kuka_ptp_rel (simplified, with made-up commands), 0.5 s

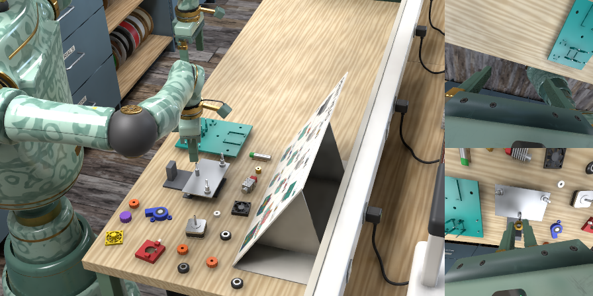R joints 95 21 -102 100 115 -92 106, 440 -53 97, 0 0 -100, 2 -100 0, 17. L joints 95 65 -92 113 121 -105 64, 432 317 151, 1 0 -100, -29 -96 0, 110. Torso joints 358. Base. Camera 563 -1274 1055, -3 79 -61, 100 -1 -6

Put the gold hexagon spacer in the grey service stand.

R: PTP_REL {A1 -0.93, A2 0.17, A3 -0.14, A4 -0.83, A5 -0.97, A6 0.50, A7 -1.00}
R: GRIP(11.0)
L: PTP_REL {A1 0.02, A2 -0.06, A3 -0.02, A4 0.00, A5 0.01, A6 -0.02, A7 0.07}
